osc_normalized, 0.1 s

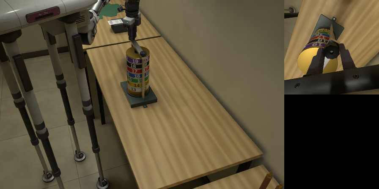R 454 -153 340, 0 0 -100, 93 37 0, 33. Base. Camera -359 -1180 1034, 50 58 -65, 76 -65 0

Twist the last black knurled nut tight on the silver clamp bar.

[0.000, 0.000, 0.000, 0.001, -0.002, 0.308, 0.13, 0.000, 0.000, 0.000]
